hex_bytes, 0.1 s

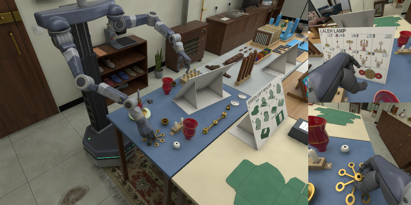R -6 890 799, 38 91 14, 33 0 -94, 12, tips 15 27 124, 16 63 126, 6 44 69, -10 41 61, -21 40 54. L 202 716 1260, -21 89 -40, -90 -2 43, 29, tips 15 -16 124, 14 -77 125, 6 -44 74, -10 -41 66, -21 -39 59. Base. Camera 917, 0 63 78, 100 0 0

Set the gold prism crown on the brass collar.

8587C473C8128077DEFFF8008008008008008008008008008008008007FD8017F1800800800800800800B35800800800800800800800800800800800800800800800800800800
